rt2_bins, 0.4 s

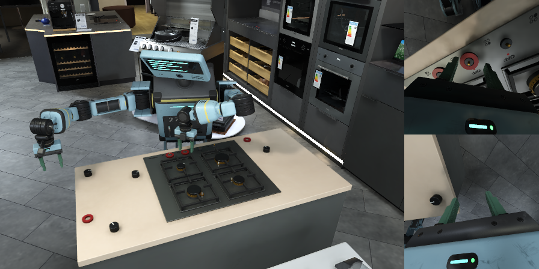R 516 -631 979, -1 -1 -100, 32 -95 1, 62. L 299 -9 903, 0 -1 -100, 44 90 0, 58. Base. Camera 1756 -49 1812, -87 8 -49, 9 100 0

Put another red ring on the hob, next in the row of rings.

0 128 128 85 128 128 130 112 148 185 155 128 128 128 113 128 128 128
